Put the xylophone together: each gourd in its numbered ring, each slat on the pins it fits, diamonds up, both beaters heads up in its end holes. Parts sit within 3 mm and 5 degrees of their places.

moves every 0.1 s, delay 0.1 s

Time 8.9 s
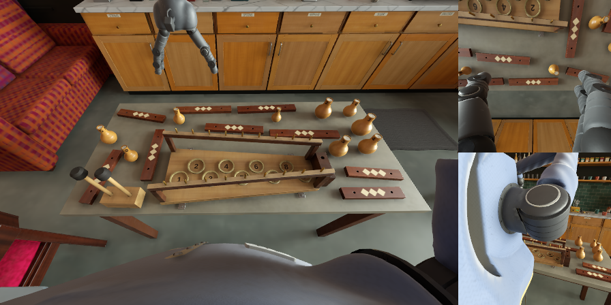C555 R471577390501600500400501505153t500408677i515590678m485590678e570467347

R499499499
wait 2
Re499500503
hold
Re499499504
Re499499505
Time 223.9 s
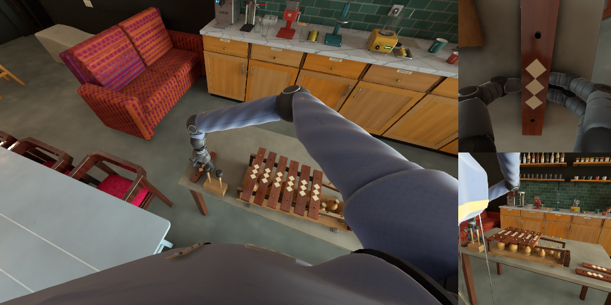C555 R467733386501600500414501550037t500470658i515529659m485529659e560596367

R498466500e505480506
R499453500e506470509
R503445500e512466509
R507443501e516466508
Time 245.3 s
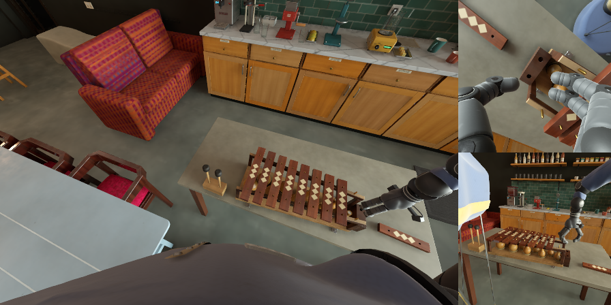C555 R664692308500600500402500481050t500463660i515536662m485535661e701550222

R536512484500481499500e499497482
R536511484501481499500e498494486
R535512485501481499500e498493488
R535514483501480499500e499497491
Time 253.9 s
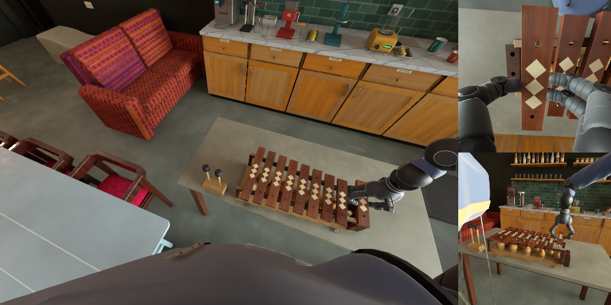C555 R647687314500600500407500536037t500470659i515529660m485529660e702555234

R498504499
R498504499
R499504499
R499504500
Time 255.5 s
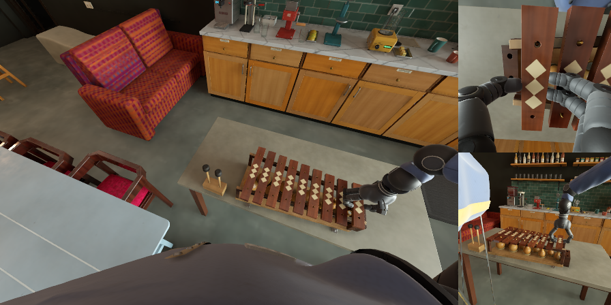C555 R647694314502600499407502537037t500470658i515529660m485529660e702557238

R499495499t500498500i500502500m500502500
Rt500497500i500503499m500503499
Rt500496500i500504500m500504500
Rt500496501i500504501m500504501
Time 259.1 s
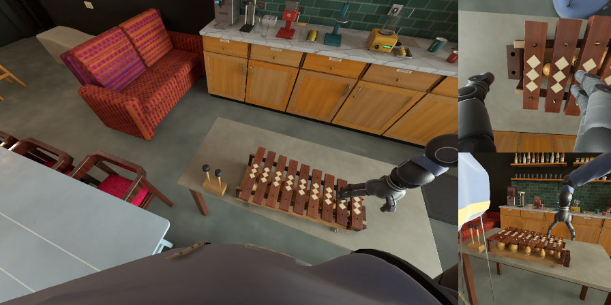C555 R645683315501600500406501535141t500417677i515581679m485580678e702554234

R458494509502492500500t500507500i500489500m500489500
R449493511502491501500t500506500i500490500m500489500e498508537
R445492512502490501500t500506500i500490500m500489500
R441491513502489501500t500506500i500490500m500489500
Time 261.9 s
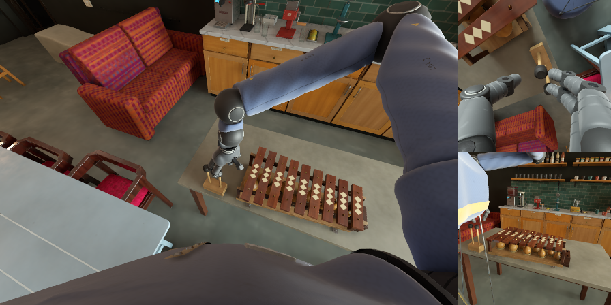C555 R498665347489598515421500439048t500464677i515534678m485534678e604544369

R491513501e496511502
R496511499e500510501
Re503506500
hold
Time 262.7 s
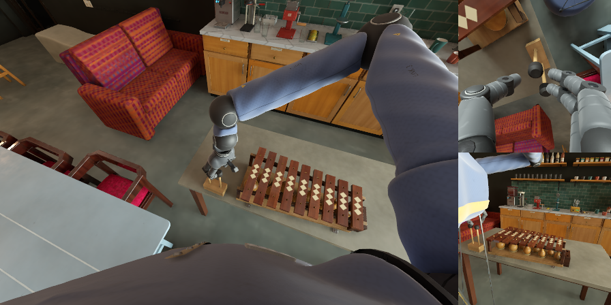C555 R495672348488598515422500437048t500464677i515534678m485534678e600551370

R499521499
R498518499
R499513499
hold
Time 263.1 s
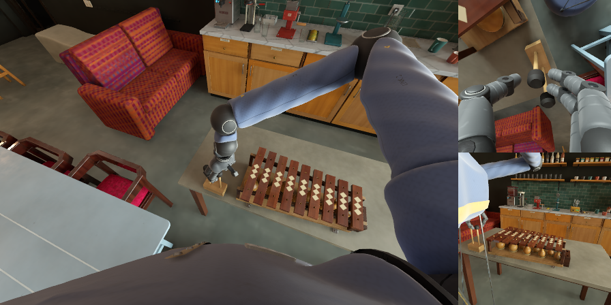C555 R494679348488598515422500437048t500464677i515534678m485534678e600557370

R499501498
R499499498
hold
hold
hold
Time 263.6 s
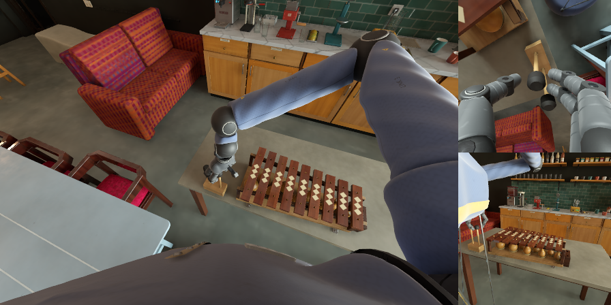C555 R495681348488598515422500437048t500464677i515534678m485534678e600559370

R499500499t500505500i500494500m500495500
hold
R499500499t500505500i500494500m500495500
Rt500505500i500494500m500495500
Rt500505500i500494500m500495500
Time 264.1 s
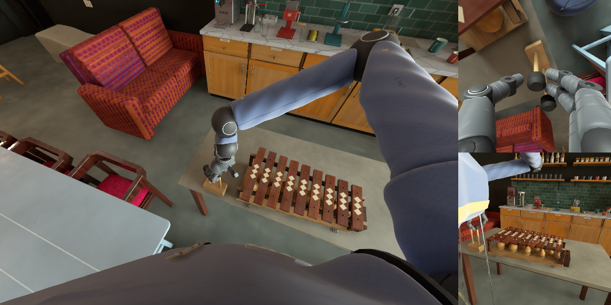C555 R495681348488598515422500437037t500469677i515528678m485529678e600559370

Rt500505500i500494500m500495500
Rt500505500i500494500m500495500
Rt500505500i500494500m500495500
Rt500501500i500498500m500499500
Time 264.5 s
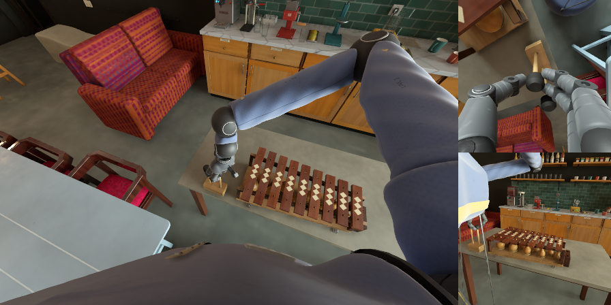C555 R495681348488598515422500437026t500474677i515521679m485524678e600559370

Rt500504498i500497498m500497499
Rt500508497i500495497m500495498
Rt500510496i500493497m500493497
Rt500509497
hold
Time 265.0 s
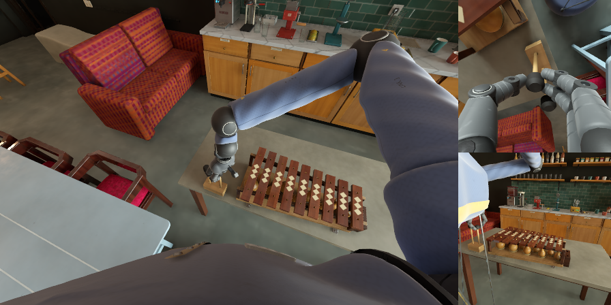C555 R495681348488598515422500437024t500475676i515521678m485523678e600559370

Ri500493498
hold
hold
R499498499
R499490499e502492499
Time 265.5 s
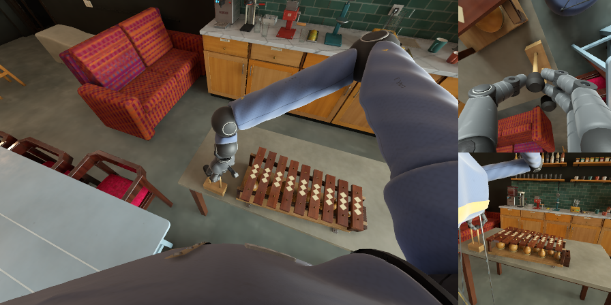C555 R495681348488598515422500437024t500475676i515520678m485523678e600559370

R499480499e503483500
R498466499e503472500
R498455499e504466499
R498446499e506459497
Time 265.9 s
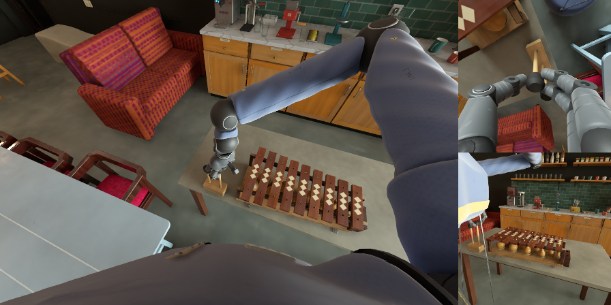C555 R495669348488598516422500437024t500475676i515520678m485523678e600548370

R500444499e508455495
R506443500e516455491
R514447502e526459487
R529460505500502499500e541470482
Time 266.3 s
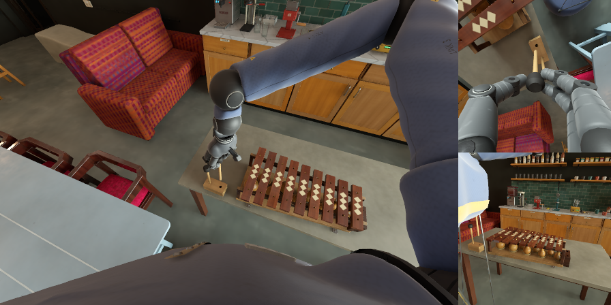C555 R497649348488598516422500437024t500475676i515520678m485523678e603534368

R542471508499504499500e553477476
R550484509499505500500e558472469
R554492510500505500500e560477466
R555496510500504499500e561493465
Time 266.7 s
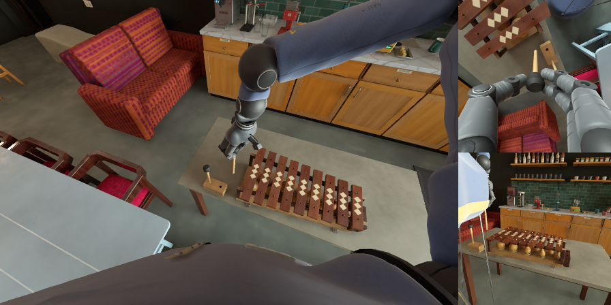C555 R517638353489598516418500443024t500475676i515520678m485523678e627518355

R555497510499504499500e562505463
R555497510499505499500e561506460
R556497511500505499500e560506456
R555496510500505499500e556508454
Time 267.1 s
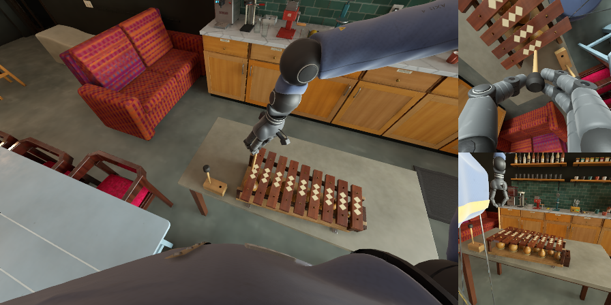C555 R538638357490598516415500447024t500475676i515520678m485523678e645520343

R555496510500505499500e551509453
R555496509500505499500e549509451
R555496508500505499500e547510449
R556496504500505499500e543511447
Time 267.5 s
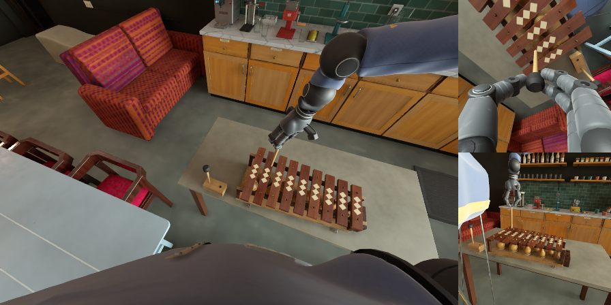C555 R564637362491598516411499454024t500475676i515520678m485523678e671523319

R556496500500505499500e541513445
R555496494500505499500e537513444
R555496489500505499500e535514441
R554496483500505499500e532515438
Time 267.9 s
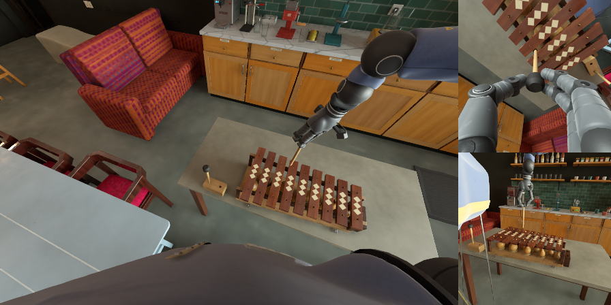C555 R585636361492598516409499459024t500475676i515520678m485523678e683527302

R553496479500505499500
R550497474500505498500
R549496471500505499500
R548496469500505499500
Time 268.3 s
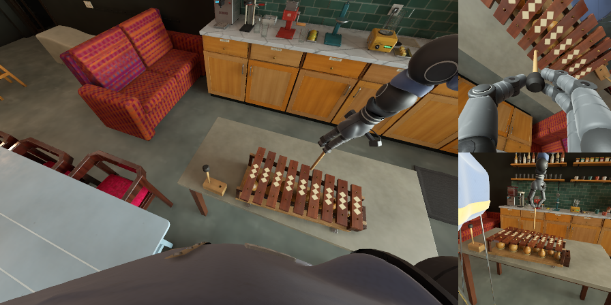C555 R607635352494598517406500465024t500475676i515520678m485523678e695534276

R548496468500505499500
R547496468499505499500
R543497470499504499500
R528498480499503499500
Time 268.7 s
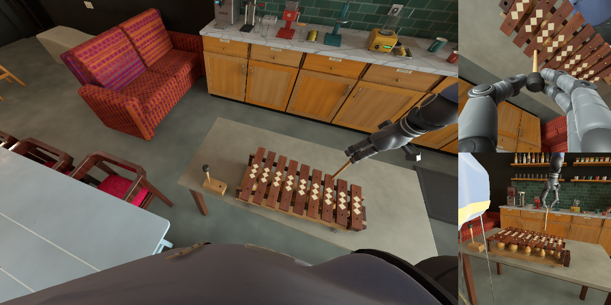C555 R627633340494598517404499472024t500475676i515520678m485523678e701546248

R512498490
R503498497
R503498498
R504498497500501499500
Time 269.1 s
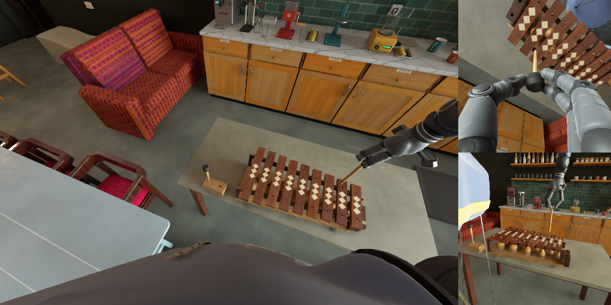C555 R633633336495598517404500474024t500475676i515520678m485523678e702550237

R505498495e501503489
R504498495e500502489
R503498496
R502498496
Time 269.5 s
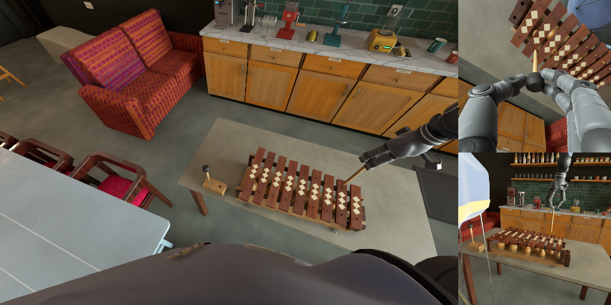C555 R636634335496598517403500475024t500475676i515520678m485523678e702552234

R503497497500501499500
R503497497
R503498496
R503498495
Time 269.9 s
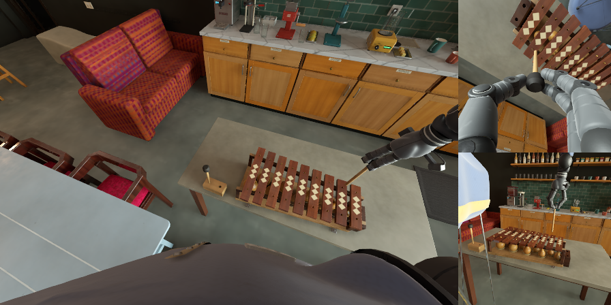C555 R637634333496598517403501475024t500475676i515520678m485523678e702552232

R503498496
R503498496
R503498496500501500500
R503498496
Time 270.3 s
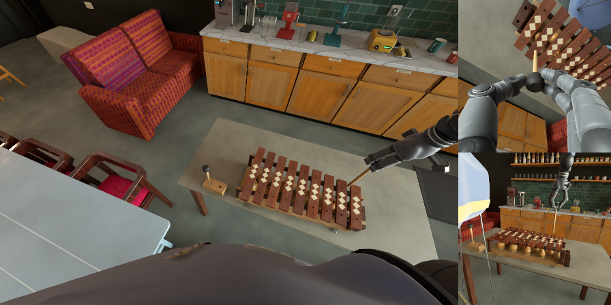C555 R639634332496598517403501475024t500475676i515520678m485523678e702552230

R503498496
R503498496
R503498496
R503498496
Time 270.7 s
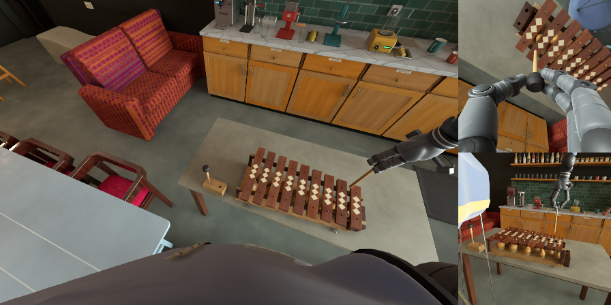C555 R641634331496598517403500476024t500475676i515520678m485523678e702552227

R506498494500501500500
R520497485500503500500
R537497474500504500500
R545500468500505499500e491490438
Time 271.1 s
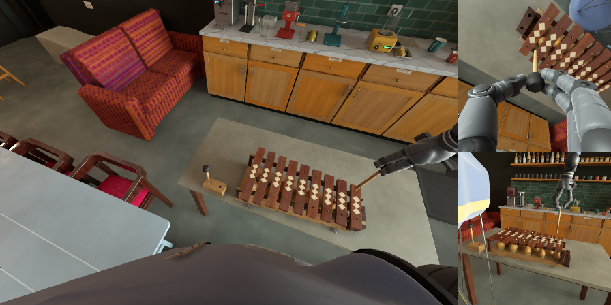C555 R647633327496599517402500479024t500475676i515520678m485523678e702552221

R543506469500505499500
R537520475500504499500
R527533482
R511542493
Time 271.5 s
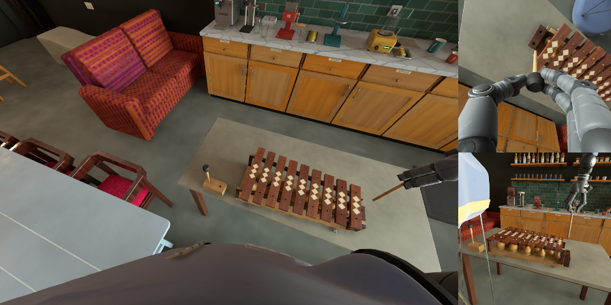C555 R665641316497599517401500484024t500475676i515520678m485523678e697549200

R503544498e499501498
R498535500e500504502
R497523499
R498510498
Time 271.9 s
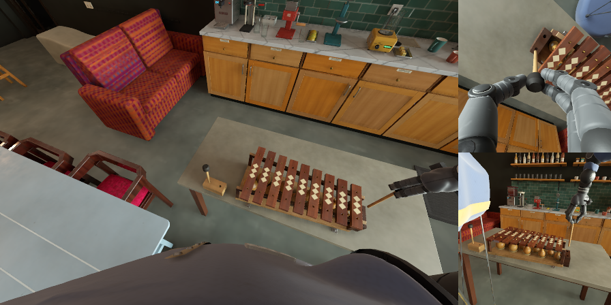C555 R666654315498599517401500484024t500475676i515520678m485523678e697548199

hold
hold
hold
hold
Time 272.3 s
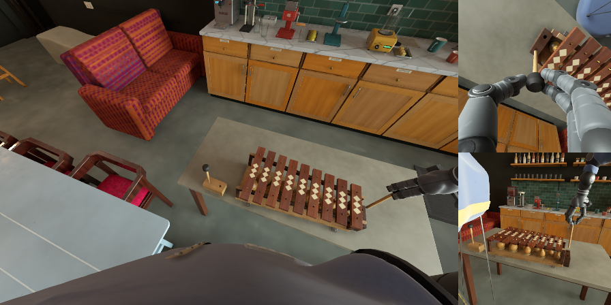C555 R666656315498598517401500484024t500475676i515520678m485523678e697548200

hold
R498499500
hold
R498498500
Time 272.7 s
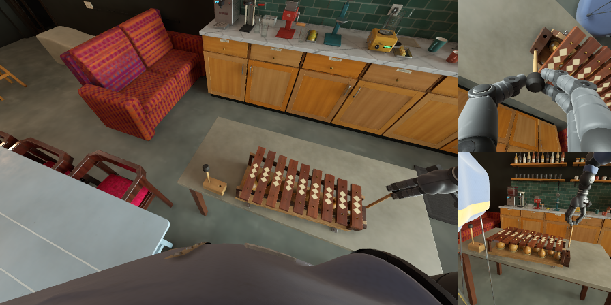C555 R665656315498598517401500484024t500475676i515520678m485523678e697548200

hold
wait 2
R498506499
R497513499
R497515499
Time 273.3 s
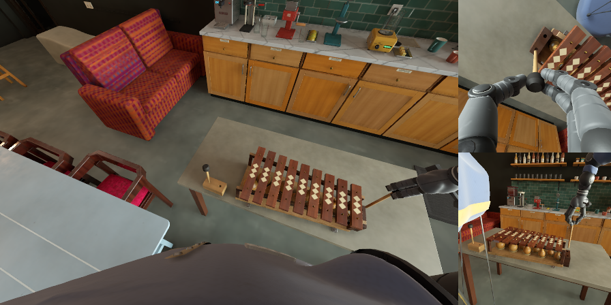C555 R665658316498598517401500484024t500475676i515520678m485523678e698548201

R498511498
R498508498
R498506498
R498505499
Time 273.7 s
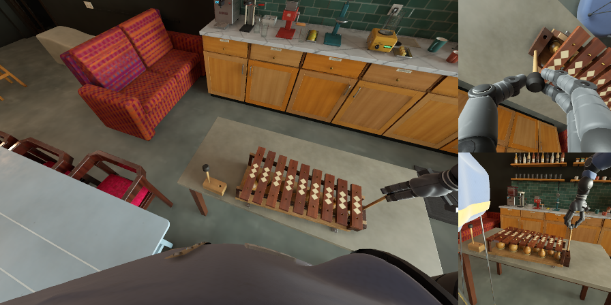C555 R665663315498599517401500484024t500475676i515520678m485523678e698548201

R499504500
hold
hold
hold
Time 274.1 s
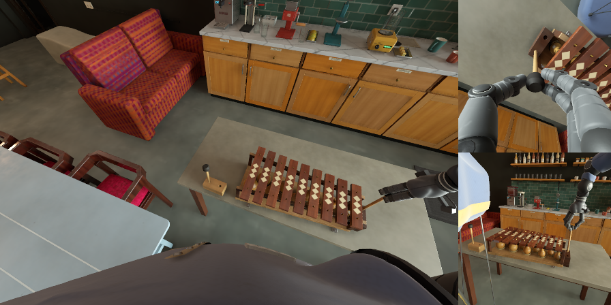C555 R665665315498599517401500484024t500475676i515520678m485523678e698548202

hold
hold
hold
R498498498
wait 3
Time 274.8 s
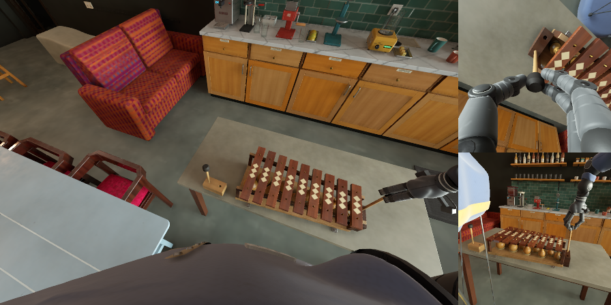C555 R665665315498598517401500484024t500475676i515520678m485523678e698548202

R499505499
R500512498501500500500
R499519498t500509497i500494498
R499521497
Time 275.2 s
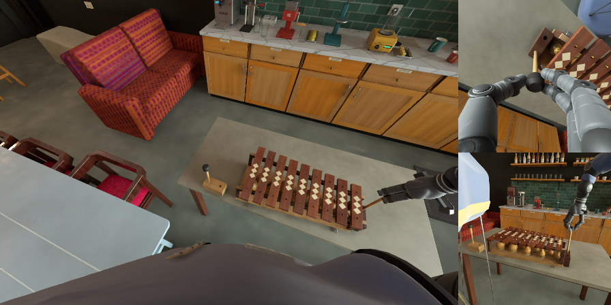C555 R665669315498598518401500484024t500475676i515520678m485523678e698548203

R499517499
R499510499501500499500
R498505499
R497504498
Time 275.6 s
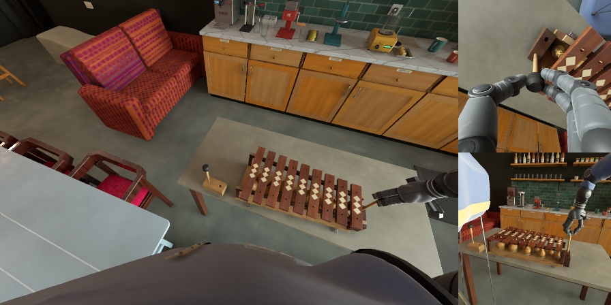C555 R665675315498598518401501484024t500476676i515520678m485523678e698548205

hold
hold
hold
Rt500495500i500499500m500499500
Rt500496499i500499500m500499500
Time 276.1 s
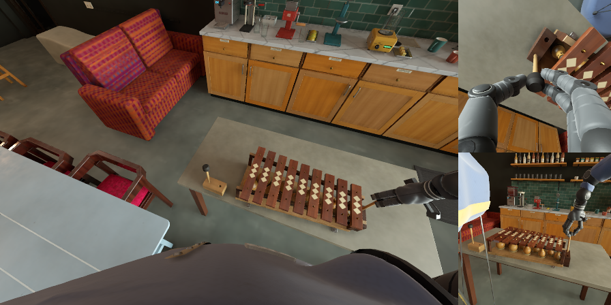C555 R664677315498598519401501484024t500475676i515520678m485523678e699548205

Ri500501500m500499500
Rt500497499i500501500m500501500
Rt500495499
Rt500493500i500499500m500501500
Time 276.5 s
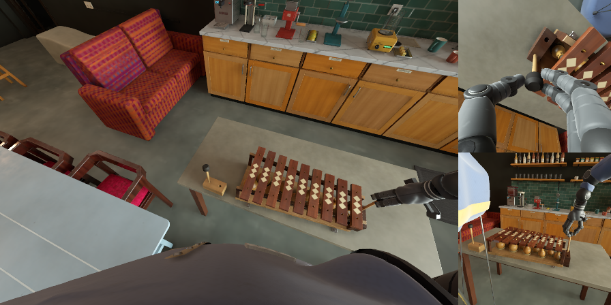C555 R664677315498598519401501484030t500470675i515521678m485523678e699548205

Rt500493501i500499500m500499500
Rm500499500
hold
hold
